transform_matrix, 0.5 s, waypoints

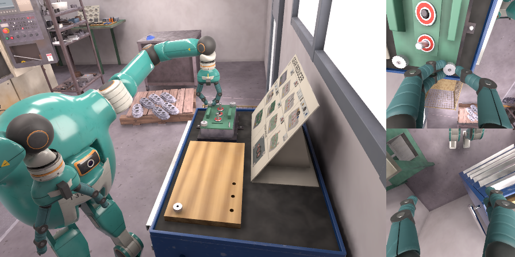R 367 -149 1073, 0 0 -100, 0 100 0, 126, tips 0 -75 146, 12 74 147, -12 74 147. L 263 552 1039, 0 0 -100, -86 -51 0, 15, tips 0 16 145, 12 -16 146, -12 -15 147. Base. Camera 842 -281 1534, -54 66 -52, 80 59 -8
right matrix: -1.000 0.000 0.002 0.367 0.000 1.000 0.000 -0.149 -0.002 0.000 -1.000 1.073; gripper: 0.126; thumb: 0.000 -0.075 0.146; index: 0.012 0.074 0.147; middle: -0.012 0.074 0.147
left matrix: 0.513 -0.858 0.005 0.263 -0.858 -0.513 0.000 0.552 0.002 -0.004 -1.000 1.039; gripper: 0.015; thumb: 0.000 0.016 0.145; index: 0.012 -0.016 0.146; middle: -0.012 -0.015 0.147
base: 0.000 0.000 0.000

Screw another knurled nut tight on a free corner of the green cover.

left matrix: 0.596 -0.803 0.005 0.264 -0.803 -0.596 0.002 0.552 0.001 -0.005 -1.000 1.039; gripper: 0.025; thumb: 0.000 0.022 0.146; index: 0.012 -0.022 0.147; middle: -0.012 -0.021 0.147
